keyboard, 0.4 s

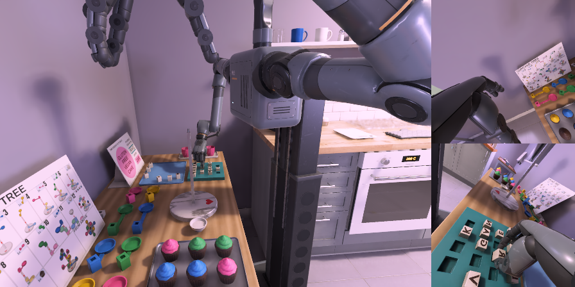R -93 499 1150, -1 100 0, -27 0 -96, 7, tips 17 30 123, 25 60 125, 6 45 63, -14 43 57. L -63 -22 282, 0 100 0, 97 0 23, 96, tips 17 13 122, 29 -106 123, 6 -107 125, -18 -107 121. Base. Camera 549, -1 31 95, 100 3 0

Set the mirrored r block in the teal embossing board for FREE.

R> f9 x7
